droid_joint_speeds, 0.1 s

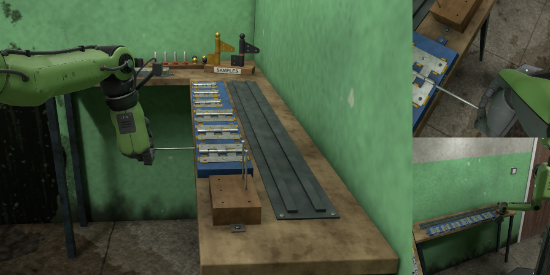R joints -8 6 96 -77 153, 412 -228 27, 67 21 -71, -57 -46 -68, 0, tips 18 38 106, 19 51 108, 7 45 63, -10 43 56. Torso joints 920. Base. Camera -254 -796 406, 78 50 -37, 54 -84 0

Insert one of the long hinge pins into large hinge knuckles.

[0.05, 0.01, -0.12, 0.07, 0.00, 1.00, 0.000, 0.000, 0.000, 0.000, 0.000, 0.000, 0.000, 0.000, 0.000, 0.000, 0.000, 0.000, 0.000, 0.000, 0.000, 0.00]
